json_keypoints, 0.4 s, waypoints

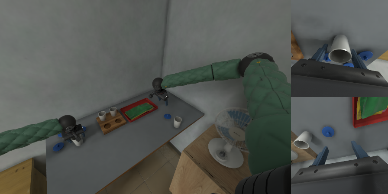R 796 -466 146, 8 -33 -94, 97 23 1, 74. L 769 212 50, 25 6 -97, -23 97 0, 73. Base. Camera 147 -35 744, 75 -31 -58, -38 -92 0
{"right": {"points": [785.5, -425.5, 258.9, 749.9, -476.3, 146.0, 841.4, -455.0, 146.6]}, "left": {"points": [738.8, 204.1, 166.1, 758.1, 257.1, 50.4, 779.4, 166.3, 49.9]}, "base": [0.0, 0.0, 0.000]}

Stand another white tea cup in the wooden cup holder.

{"right": {"points": [785.2, -425.3, 259.2, 749.7, -476.1, 146.2, 841.1, -454.8, 146.9]}, "left": {"points": [738.9, 205.1, 166.7, 758.8, 255.3, 50.9, 778.8, 170.3, 50.4]}, "base": [0.2, 0.0, 0.000]}
